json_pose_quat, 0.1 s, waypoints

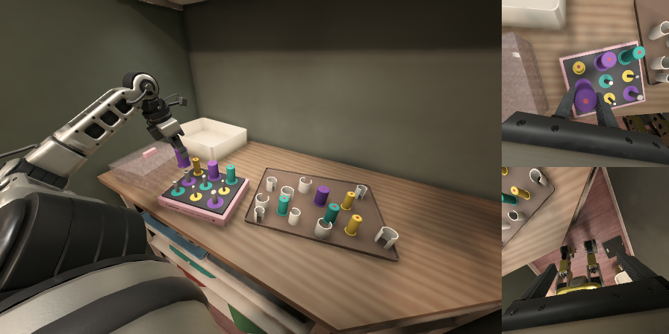R 317 -126 270, 0 0 -100, 0 -100 0, 110. L 290 560 170, 25 -1 -97, -3 -100 0, 36. Base. Head 44 34. Camera 104 62 435, 60 58 -56, 70 -72 0
{"right": {"position": [0.317, -0.126, 0.270], "rotation": [0.000, -1.000, 0.000, 0.000], "gripper": 0.110}, "left": {"position": [0.290, 0.560, 0.170], "rotation": [0.001, 0.992, -0.017, 0.127], "gripper": 0.036}, "base": [0.000, 0.000, 0.000], "head": [0.771, 0.591]}

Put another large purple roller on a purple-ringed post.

{"right": {"position": [0.317, -0.125, 0.270]}, "left": {"position": [0.290, 0.560, 0.140], "rotation": [0.000, 0.991, -0.017, 0.131], "gripper": 0.034}, "head": [0.762, 0.595]}
